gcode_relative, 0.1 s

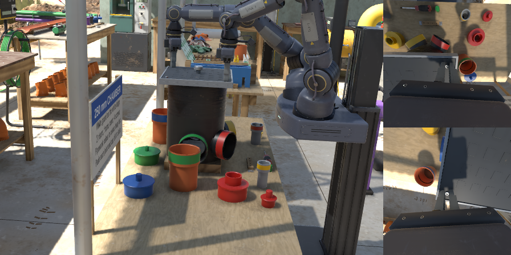R 644 -122 1071, 0 0 -100, -28 96 0, 9. L 411 117 1071, 0 0 -100, 8 100 0, 9. Base. Camera 467 1897 1420, 4 -95 -30, -100 -5 4

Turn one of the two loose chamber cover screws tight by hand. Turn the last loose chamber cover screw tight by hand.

T1 G91 G1 X0.6 Y-0.2 Z0.1 A0.0 B0.0 C0.0 S0.3
T2 G91 G1 X-0.7 Y-0.6 Z0.0 A0.0 B0.0 C0.0 S0.3
